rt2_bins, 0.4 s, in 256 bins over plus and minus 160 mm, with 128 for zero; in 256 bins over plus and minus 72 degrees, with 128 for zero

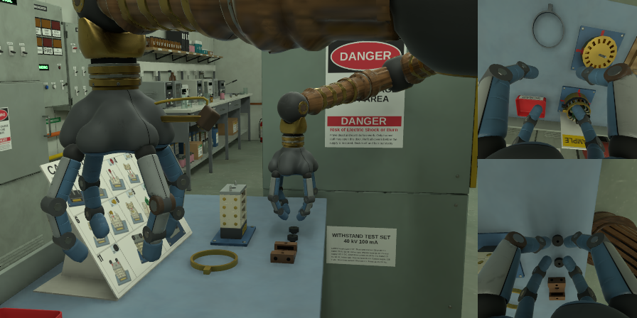R 583 -233 902, -1 0 -100, -84 54 1, 40, tips 0 -30 178, 30 0 179, 0 30 179, -29 0 179. L 539 541 1079, 0 0 -100, -93 37 0, 99, tips 0 59 179, 60 0 179, 0 -59 179, -59 0 179. Camera 154 1022 1274, 42 -89 -17, -91 -42 -2

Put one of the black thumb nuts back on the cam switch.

0 128 128 125 128 127 130 203 128 128 128 128 128 128 128 128 128 128 128 128 128 128 128 128 128 128 125 128 128 128 128 128 128 128 128 128 128 128 128
